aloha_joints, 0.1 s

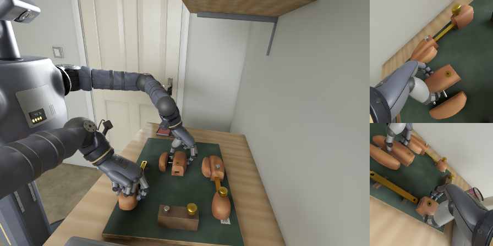R joints 87 50 -94 132 -133 82 -95, 460 -141 53, -1 1 -100, 100 2 -1, 44, tips 15 16 124, 24 74 125, 6 76 125, -10 42 56, -22 41 51. L joints 87 27 -92 92 62 -76 68, 591 72 39, -17 0 -99, -99 1 17, 48, tips 15 -14 124, 23 -78 125, 6 -77 125, -10 -43 56, -22 -42 50. Torso joints 675. Base. Camera 616 -517 461, -3 91 -41, 99 7 8
[1.511, 0.479, -1.598, 1.610, 1.075, -1.325, 1.192, 0.50, 0.015, -0.014, 0.124, 0.023, -0.078, 0.125, 0.006, -0.077, 0.125, -0.010, -0.043, 0.056, -0.022, -0.042, 0.050, 1.516, 0.867, -1.649, 2.307, -2.316, 1.423, -1.650, 0.46, 0.015, 0.016, 0.124, 0.024, 0.074, 0.125, 0.006, 0.076, 0.125, -0.010, 0.042, 0.056, -0.022, 0.041, 0.051, 0.675, 0.000, 0.000, 0.000]

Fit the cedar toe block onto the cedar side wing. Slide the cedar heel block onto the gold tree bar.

[1.514, 0.478, -1.596, 1.612, 1.079, -1.329, 1.192, 0.36, 0.015, -0.019, 0.124, 0.023, -0.076, 0.125, 0.006, -0.074, 0.125, -0.010, -0.042, 0.056, -0.021, -0.041, 0.051, 1.516, 0.868, -1.648, 2.307, -2.315, 1.424, -1.650, 0.31, 0.016, 0.035, 0.121, 0.023, 0.066, 0.124, 0.006, 0.066, 0.123, -0.010, 0.041, 0.057, -0.022, 0.041, 0.051, 0.675, 0.000, 0.000, 0.000]
